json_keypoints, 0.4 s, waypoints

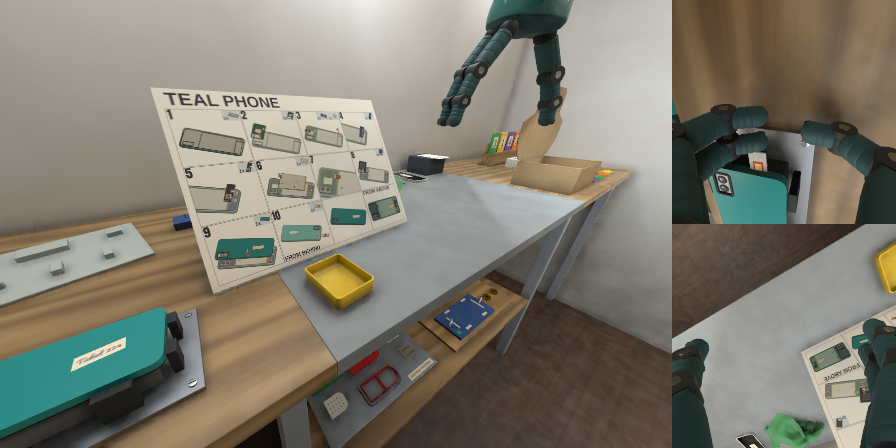R 510 -282 232, 0 0 -100, 0 100 0, 126, tips 0 -75 146, 12 74 147, -12 74 147. L 315 328 17, -22 -9 -97, 90 37 -24, 24, tips 0 22 130, 12 -20 131, -12 -20 131. Base. Camera 199 -12 227, 90 -12 -43, -13 -99 0
{"right": {"points": [509.5, -281.6, 351.6, 509.6, -354.7, 231.6, 509.6, -208.6, 231.5], "thumb": [0.0, -74.9, 145.6], "index": [11.5, 73.6, 146.7], "middle": [-11.5, 73.6, 146.7]}, "left": {"points": [340.9, 339.2, 133.1, 334.6, 336.5, 11.3, 294.8, 319.9, 21.8], "thumb": [0.0, 21.6, 129.7], "index": [11.5, -19.9, 130.8], "middle": [-11.5, -19.8, 130.9]}, "base": [0.0, 0.0, 0.000]}

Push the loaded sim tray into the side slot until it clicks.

{"right": {"points": [509.5, -281.6, 351.7, 509.6, -354.7, 231.7, 509.6, -208.6, 231.7]}, "left": {"points": [347.2, 327.9, 134.6, 341.2, 325.3, 12.7, 301.1, 308.5, 23.2], "thumb": [0.0, 21.7, 129.7], "index": [11.5, -19.4, 130.7], "middle": [-11.5, -19.4, 130.9]}, "base": [0.0, 0.1, 0.000]}
